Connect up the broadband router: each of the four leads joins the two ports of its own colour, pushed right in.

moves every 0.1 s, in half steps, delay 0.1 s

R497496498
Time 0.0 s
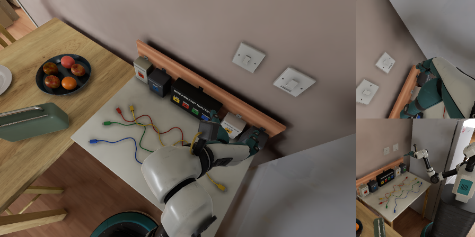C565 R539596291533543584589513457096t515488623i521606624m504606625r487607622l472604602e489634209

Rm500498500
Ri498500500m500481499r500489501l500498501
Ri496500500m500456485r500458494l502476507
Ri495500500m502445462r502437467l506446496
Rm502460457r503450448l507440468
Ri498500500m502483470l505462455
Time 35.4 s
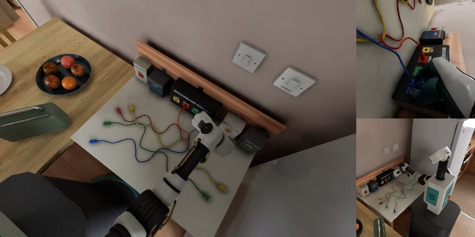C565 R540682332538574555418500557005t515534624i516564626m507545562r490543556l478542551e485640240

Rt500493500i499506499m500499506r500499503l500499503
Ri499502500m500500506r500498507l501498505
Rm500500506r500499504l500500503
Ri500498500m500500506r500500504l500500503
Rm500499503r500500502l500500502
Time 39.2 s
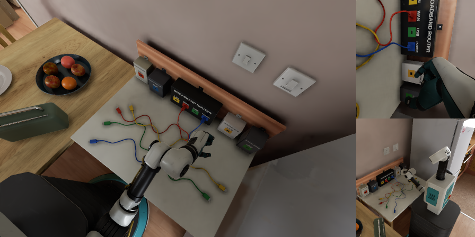C565 R540668296573568494508500600032t515514625i515579625m506543574r490540566l478539559e454663224

B512490491
hold
hold
hold
hold
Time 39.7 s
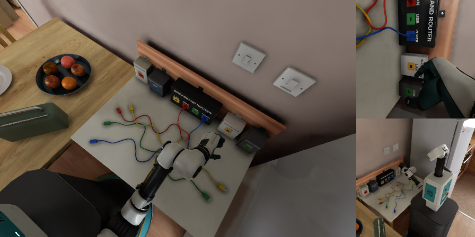C565 R549669295573568493510500599032t515514625i515579625m506543574r490540566l478539559e460663225

hold
R506502501
hold
hold
hold
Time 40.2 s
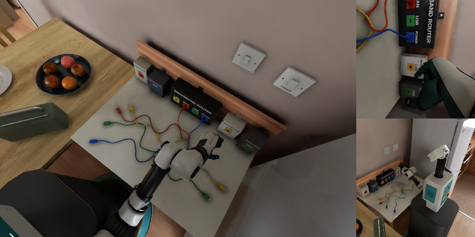C565 R548669295573568493510500599032t515514625i515579625m506543574r490540566l478539559e460663225

hold
R498496496
R503500479500506500500
R510506455501514498500
R517512427499522497500
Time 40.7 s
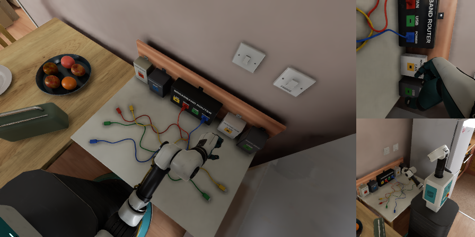C565 R548669293572568491512500599032t515514625i515579625m506543574r490540566l478539559e460664222

R522518406499528497500
R524522398498534496500
R525530401498538496500
R523534412498538496500
R520540426498536496500
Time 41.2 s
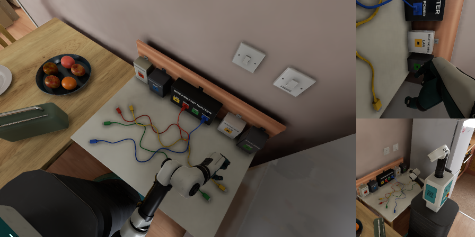C565 R554675270569567472537500593032t515514625i515579625m506543574r490540566l478539559e462667206

R512540447498532496500
R507538467499528497500
R505530484499522497500
R501526494499514497500
R498514499
